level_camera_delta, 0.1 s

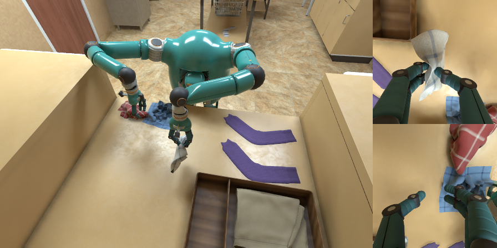R -280 736 707, 1 100 1, 21 -1 98, 37, tips 0 -27 145, 12 26 147, -12 26 146. L -57 697 474, -5 98 -18, -98 -1 18, 2, tips 0 7 143, 12 -12 146, -12 -11 146. Base. Camera 878, -4 77 64, 100 5 0

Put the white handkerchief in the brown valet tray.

R500500500500500500499t500499500i500500500m500500500 L522483493496512498498t500485492i500516493m500515493 B500500500
